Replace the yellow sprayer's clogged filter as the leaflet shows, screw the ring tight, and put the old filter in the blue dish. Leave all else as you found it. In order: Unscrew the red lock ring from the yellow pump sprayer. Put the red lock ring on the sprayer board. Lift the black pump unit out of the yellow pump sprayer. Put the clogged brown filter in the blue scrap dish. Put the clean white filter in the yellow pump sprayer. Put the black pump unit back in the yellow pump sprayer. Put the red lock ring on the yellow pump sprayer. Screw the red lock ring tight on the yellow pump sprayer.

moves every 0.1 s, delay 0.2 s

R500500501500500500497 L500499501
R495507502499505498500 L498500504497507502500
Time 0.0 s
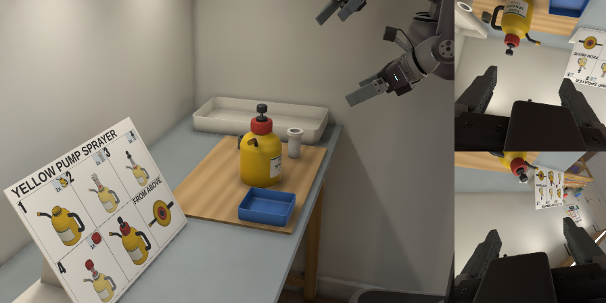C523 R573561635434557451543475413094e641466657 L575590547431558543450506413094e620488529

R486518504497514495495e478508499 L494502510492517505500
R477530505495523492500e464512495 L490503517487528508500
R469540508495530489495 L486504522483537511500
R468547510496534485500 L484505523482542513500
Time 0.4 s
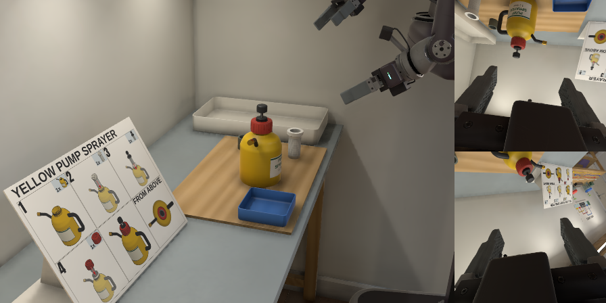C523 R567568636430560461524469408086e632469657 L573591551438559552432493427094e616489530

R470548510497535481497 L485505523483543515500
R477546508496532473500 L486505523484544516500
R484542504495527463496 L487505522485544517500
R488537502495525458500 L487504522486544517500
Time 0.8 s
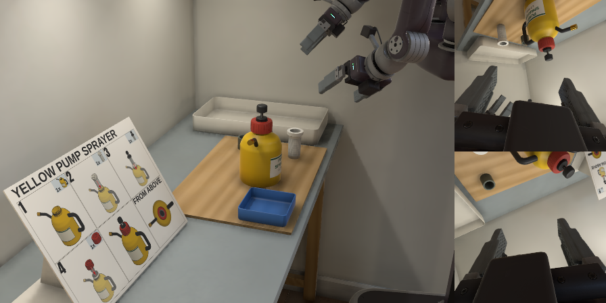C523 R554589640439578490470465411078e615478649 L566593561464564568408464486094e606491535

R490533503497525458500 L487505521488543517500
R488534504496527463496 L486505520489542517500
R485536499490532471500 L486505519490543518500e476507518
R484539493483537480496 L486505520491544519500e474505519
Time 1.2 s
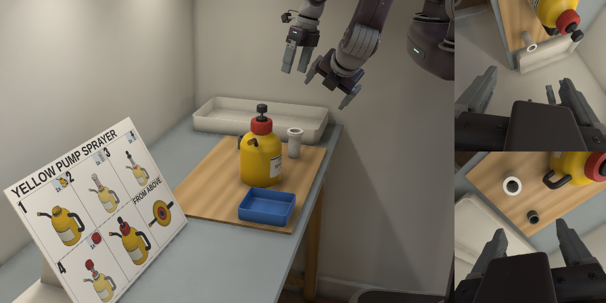C523 R548604640491600497426491434070e595491647 L559596569493572569432446549094e596494542

R482539489478541489500 L485506520491544518500e474505521
R480538486475542496496 L485506519492544518500
R480537484474542499500 L484506519493544518500
R483532484476537501500 L483506518494544518500
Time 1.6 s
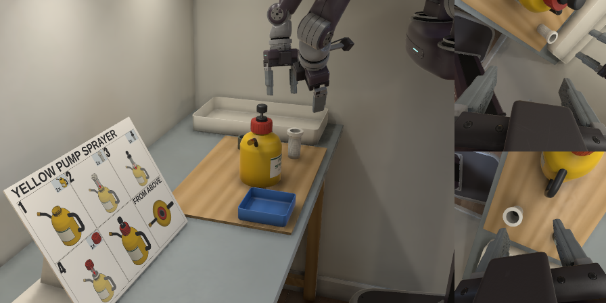C523 R540621635503595468401499487062e582512654 L552599577515581556494444583094e586497551

R488524486481528503500 L482507518494544518500
R494515491488518503500 L480507518494545518497
L479507518494544518500
R501500500498502501497 L478508518494544518500
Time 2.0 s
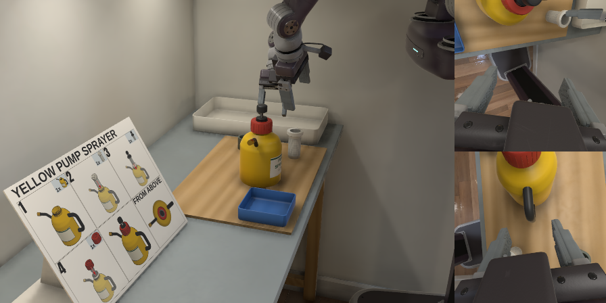C523 R534632629484583446405500530062e581525658 L543602585523591535560459568091e580501563

R502499501499500501497 L477508519494545517500
L475508520493544517500
R502499500501500500500 L474508521493543517500
L477507519493538516500
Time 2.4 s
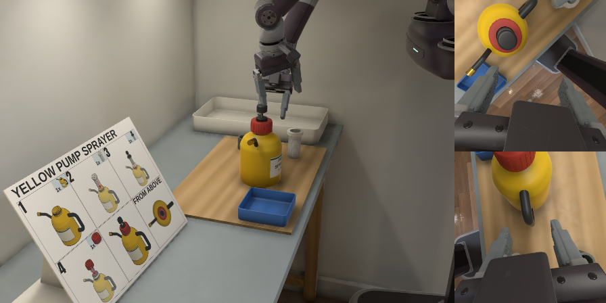C523 R534632629482582445405500531059e581526659 L533606593516598512597483515091e577506575

R501499500500500500500 L483505514494529512500
L490502508497518508500
L496500503499507504500
L500500500
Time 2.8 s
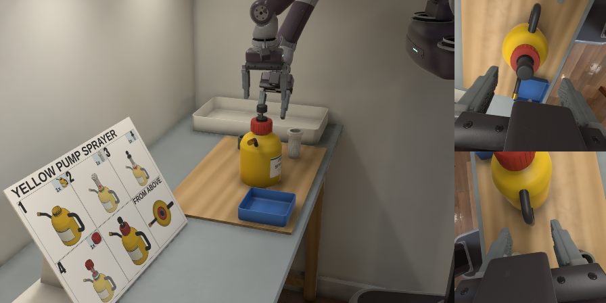C523 R534632629482582445405500531059e581526659 L525609600501600500596499471091e578509582

hold
hold
hold
hold
R503498499 L502498499
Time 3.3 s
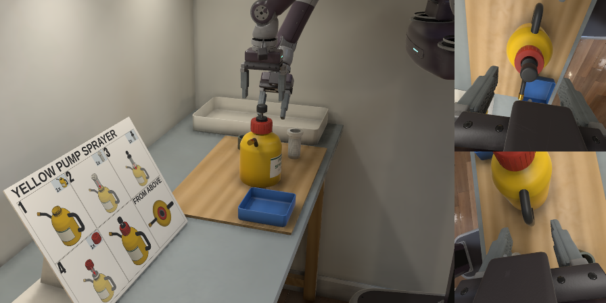C523 R534632629482582446405500531059e581526659 L524609600500600500596500471091e578510582

hold
hold
hold
hold
R500507493 L501513499
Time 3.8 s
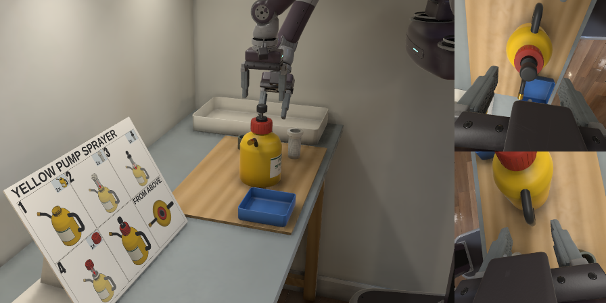C523 R534632629482582446405500531059e581525659 L524609600500600500596500471091e578509582

R499515486500501500484 L500529498500500500488
R497522481 L499541497
R495523481500501500493 L499544498500500501493
R497520485 L500536499
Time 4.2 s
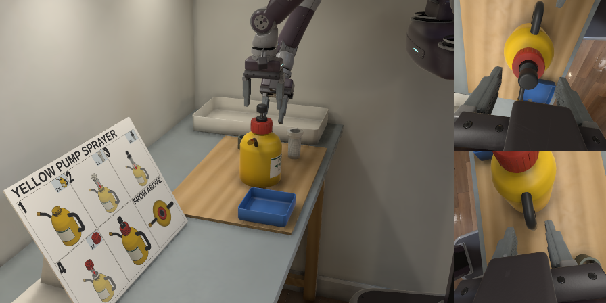C523 R533638624482582446405500532043e580531655 L524619599501600500596499471079e575517583

R499513490 L501523500
R500506495 L502511500
hold
L502499500500500500500
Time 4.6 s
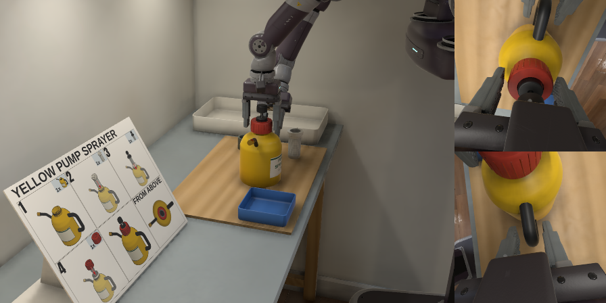C523 R532645619482582446405501532037e579538652 L524631599500600500596500471073e573526583

R501499500500500501471 L501499500500500500475
R501499500
R501499500500500500500
hold
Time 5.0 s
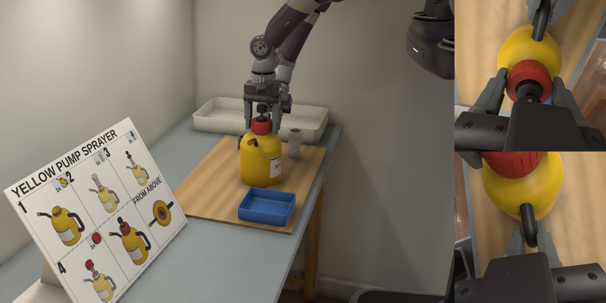C523 R532645619481582446405500532018e579538652 L524631599500600500596500471060e573526583

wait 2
L501499500500493500500
L501499500500484500500
L501499500500469500500
L501499500500456500500
